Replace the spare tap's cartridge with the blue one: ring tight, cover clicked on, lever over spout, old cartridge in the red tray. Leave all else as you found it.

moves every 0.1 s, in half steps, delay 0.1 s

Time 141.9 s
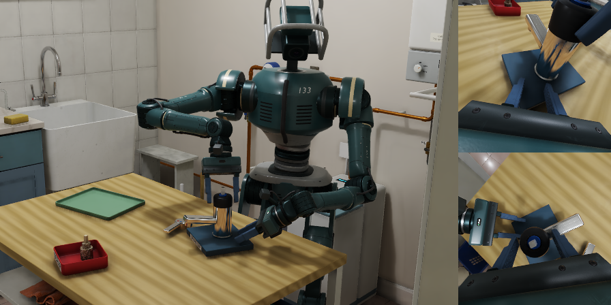C516 R505656661508590457402500482068e442607732 L514679656417554515518501598040e611658702

R498502496
R498486496
R498466496
R499448498
R496440500e495468503
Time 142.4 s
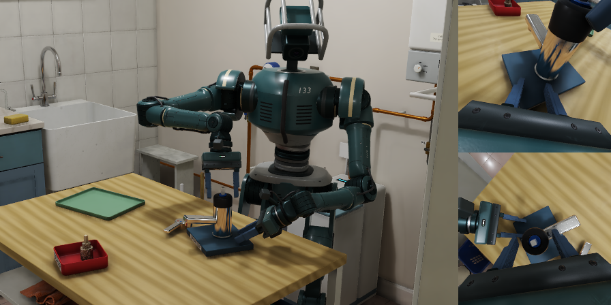C516 R505650661508590457402500482068e442605732 L514679656417554515518501598040e611658702

R474452515500504500500e480468523
R449476533500508500500e463482548
R429506546499510498500
R421528553499512498500
R420546555500514500500
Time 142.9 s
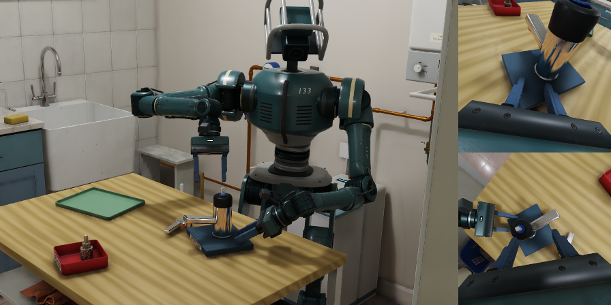C516 R493643669506590456401500488068e435600741 L514679656417554515518501598040e611658701

R424556551500514500500
R429568546500514500500
R437576540500514500500
R453584531500512500500
R467588520500512500500
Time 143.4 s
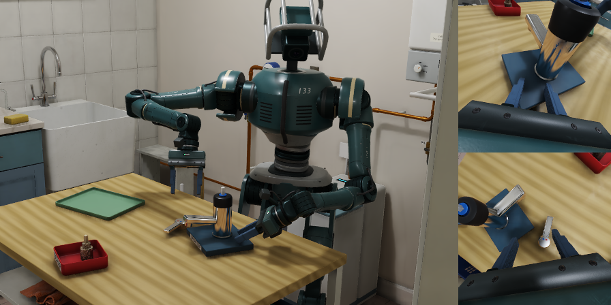C516 R473662684499589455400500502068e426607767 L514679656417554515518501598040e611658701

R482572508500508500500
R492550502500504500500
R497526499
R498510496
R500504496
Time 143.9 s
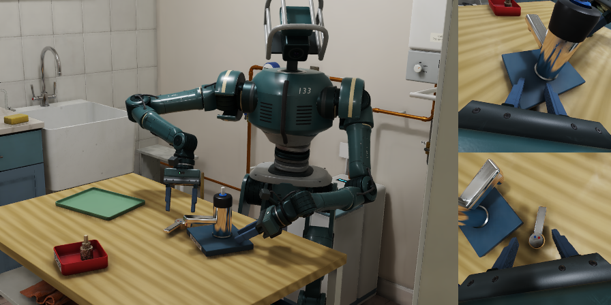C516 R471673685497589454400500506068e426610768 L514679656417554515518501598040e611658701

hold
hold
hold
R499518498500500500489e502498495
R502534499
R501544497
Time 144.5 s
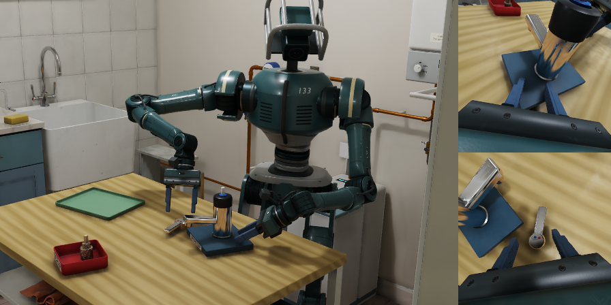C516 R471676685497589454400500506062e426610767 L514679656417554515518501598040e611658702

R499548498
R499540498
R499530498
R499516498
hold
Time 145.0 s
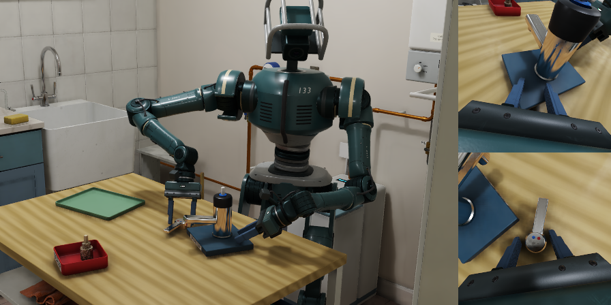C516 R471685686497589454400500506057e427614766 L514679656417554515518501598040e611658702

hold
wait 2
R498502496502500499460
R498502496502500499460
R498504496500500500460
R499504498500500500460
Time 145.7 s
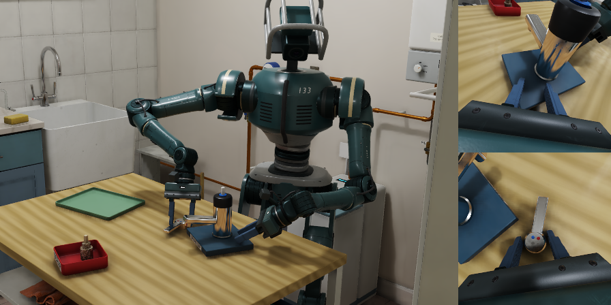C516 R471685685498589455400500506045e427613766 L514679656417554515518501598040e611658702

R499504498500500500490
R499504498502500499490
R499504498502500499490
hold
hold
hold
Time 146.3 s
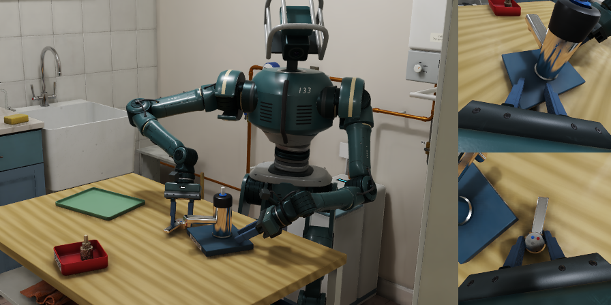C516 R471685685498589454400500506040e427613766 L514679656417554515518501598040e611658702

hold
R498492496
R498476496
R499454494500504500500
R502436495500510500500
R507420488500520500500
R516412482501528502500e505480463
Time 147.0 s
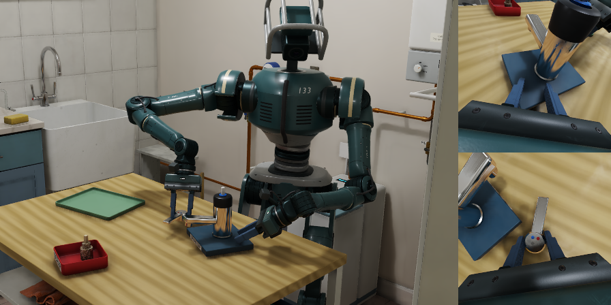C516 R472673685495589455401500511040e427610766 L514679656417554515518501598040e611658702

R528412474501532502500e514478436
R537418465500534500500
R545426459500534500500
R551432454500534500500
R559440451500532500500
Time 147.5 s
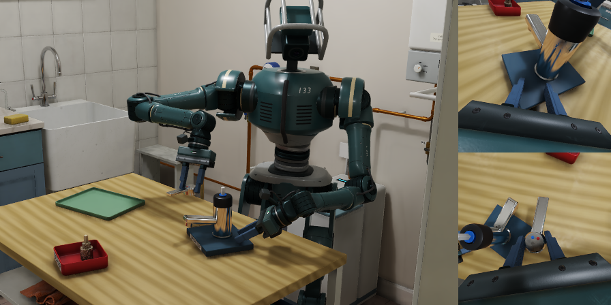C516 R480653678483589458407500538040e431606750 L514679656417554515518501598040e611658702

R562448449500532500500
R567456444498532501500
R567466444498532501500e577466415
R556484454500526500500e568458437 Le501502506
R541504465500518500500e553464458
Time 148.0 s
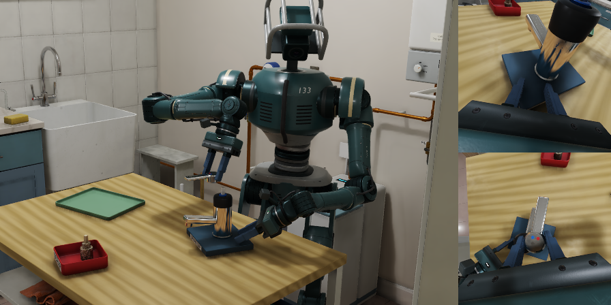C516 R497639665471589465423500564040e449600723 L514679656417554515518501598040e611658702

R521520479500510500500e526480481
R505522491e510496493
R498516496
hold
hold
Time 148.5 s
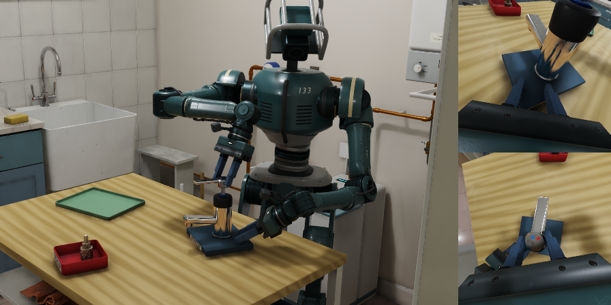C516 R503642661467589468430500571040e456595718 L514679656417554515518501598040e611658702

hold
hold
R498506496
R498512496
R498518496
R498522496
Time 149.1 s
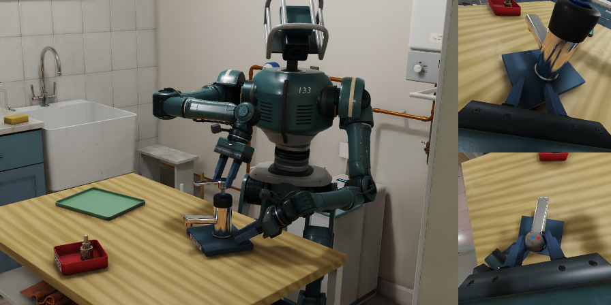C516 R503643661467589468429500571040e456596718 L514679656417554515518501598040e611658702

R498528496
R498534496
R498534496504498498500
hold
hold
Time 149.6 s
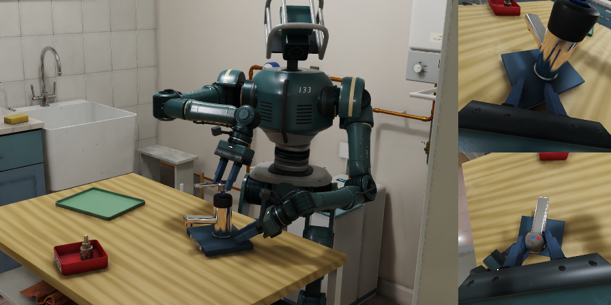C516 R503644661467588466429501571040e456597718 L514679656417554515518501598040e611658702

R498540496505500497500
R498550496507500497500
R498556496
R498556496507500497500
R498552496
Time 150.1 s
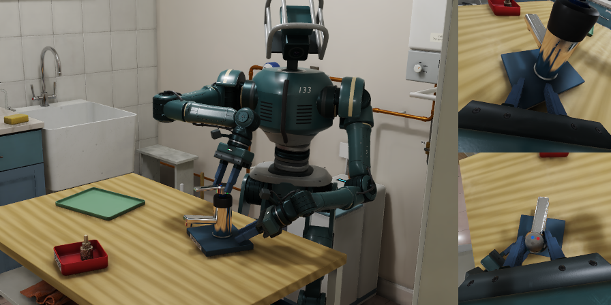C516 R503647661468589467429501571041e456599718 L514679656417554515518501598040e611658702

hold
R498548496507498497500
hold
R498544496507498497524
R498526496505498497500
R498508496503498501500
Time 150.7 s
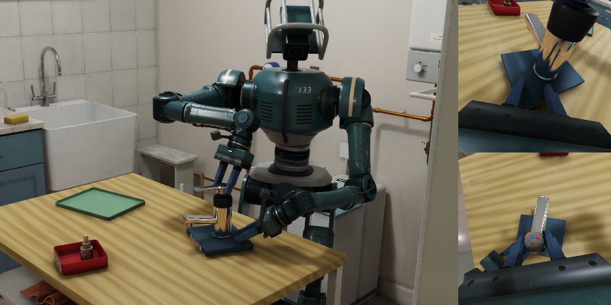C516 R503649662468590469429500571044e456599718 L514679656417554515518501598040e611658702

R495486494
L508540503
R498500496 L506528504501500493500
R499500494 L505514502501500497500
R498486496e500484500 L505492502e504502503
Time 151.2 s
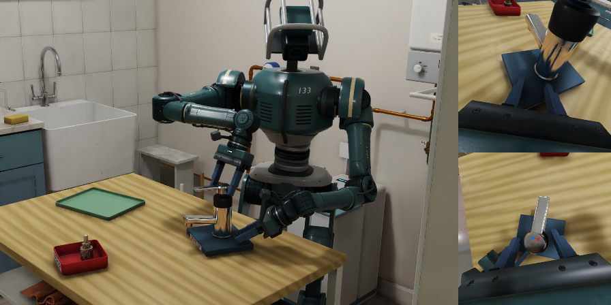C516 R503647661468589468429500570064e456599718 L514679656417554515518501598040e612659702

R500466500 L507468501501500497500e507492492
R504446503 L524444495
R508434507 L549440491
R519430518e508438503 L569446487
R528432527e515420504 L576456487
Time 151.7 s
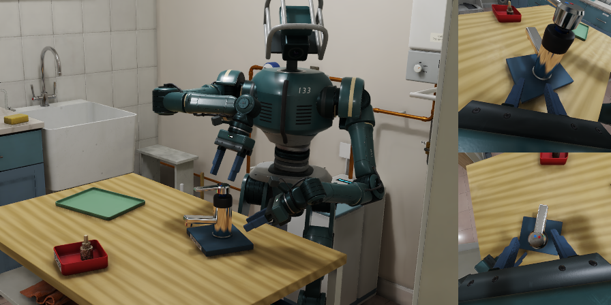C516 R504635662468589468429500570064e456592718 L522668655418555515518500598040e617656700

R525444526e512432507 L564468490
R518464520500502500500e510454507 L543478493
R509486509e504476505 L521492497
Re502496499
R500502500
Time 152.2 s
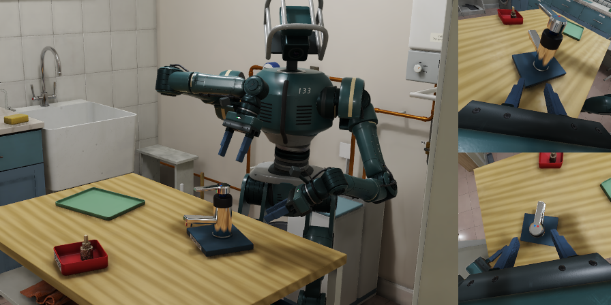C516 R509624667468589468429500571064e459577719 L534662653418555515518500598040e626654699

hold
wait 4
R501500502
hold
R501500502
hold
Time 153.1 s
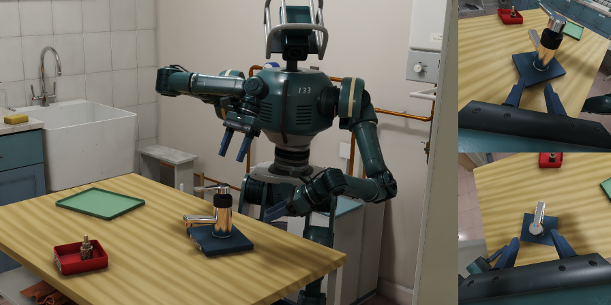C516 R509624667468589468429500571064e459577719 L534662653418555515518500598040e626654699

hold
hold
hold
hold
hold
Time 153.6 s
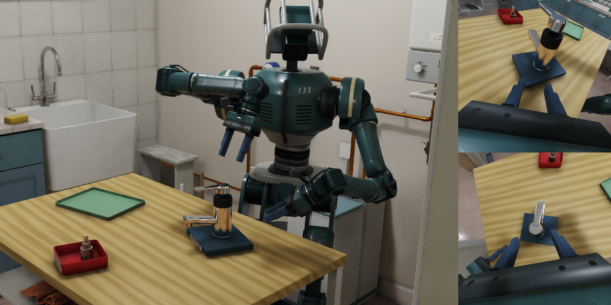C516 R509624667468589468429500571064e459577719 L534662653418555515518500598040e626654699

hold
hold
hold
hold
hold
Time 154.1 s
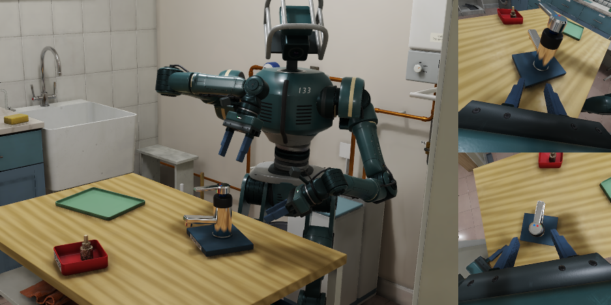C516 R509624667468589468429500571064e459577719 L534662653418555515518500598040e626654699

done
